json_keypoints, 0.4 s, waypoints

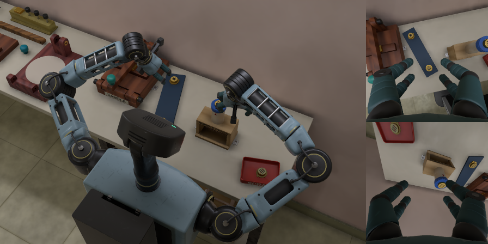R 471 -82 285, 35 12 -93, -32 95 0, 71, tips 18 -44 131, 19 43 131, -19 43 131, -19 -43 131. L 489 225 282, 42 -10 -90, -22 -98 0, 51, tips 19 34 131, 19 -34 131, -19 -34 131, -19 34 131. Base. Camera -400 -366 1399, 53 29 -80, 47 -88 -1
{"right": {"points": [428.6, -96.8, 395.9, 485.5, -124.9, 284.5, 456.5, -39.0, 284.9], "thumb": [18.5, -43.5, 130.9], "index": [18.6, 43.3, 130.8], "middle": [-18.6, 42.7, 131.1], "ring": [-18.6, -43.4, 131.1]}, "left": {"points": [438.7, 236.6, 390.1, 481.6, 190.0, 282.1, 497.4, 259.6, 281.9], "thumb": [18.6, 33.7, 131.1], "index": [18.6, -33.9, 131.0], "middle": [-18.6, -34.0, 131.2], "ring": [-18.6, 34.0, 131.0]}, "base": [0.0, 0.0, 0.000]}

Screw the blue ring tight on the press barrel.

{"right": {"points": [418.4, -107.6, 399.2, 482.0, -133.2, 290.9, 447.3, -49.9, 288.4], "thumb": [18.5, -43.8, 130.5], "index": [18.6, 43.6, 130.8], "middle": [-18.6, 43.0, 131.1], "ring": [-18.6, -43.8, 131.2]}, "left": {"points": [438.7, 237.0, 389.6, 481.6, 190.2, 281.6, 497.5, 260.3, 281.4], "thumb": [18.6, 34.0, 131.2], "index": [18.6, -34.6, 131.0], "middle": [-18.6, -34.4, 131.2], "ring": [-18.6, 33.6, 131.3]}}
